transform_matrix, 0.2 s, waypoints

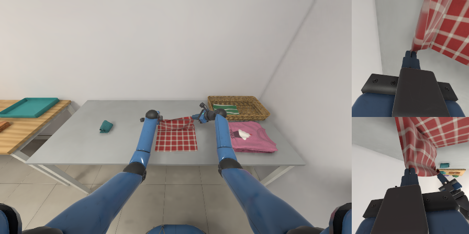R 777 -139 1001, 54 60 -59, -82 51 -24, 2. L 787 139 969, 66 0 -75, -75 0 -66, 3. Base. Head 0 42. Camera 114 0 1600, 74 0 -67, 0 -100 0
right matrix: -0.163 -0.825 0.541 0.777 -0.619 0.513 0.595 -0.139 -0.769 -0.238 -0.594 1.001; gripper: 0.002
left matrix: -0.003 -0.750 0.662 0.787 -1.000 0.001 -0.004 0.139 0.002 -0.662 -0.750 0.969; gripper: 0.003
base: 0.000 0.000 0.000
head: -0.001 0.733

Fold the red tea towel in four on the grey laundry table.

right matrix: -0.075 -0.849 0.523 0.757 -0.684 0.426 0.593 -0.140 -0.726 -0.313 -0.613 0.987; gripper: 0.003
left matrix: 0.002 -0.772 0.635 0.772 -1.000 0.000 0.003 0.141 -0.003 -0.635 -0.772 0.957; gripper: 0.000
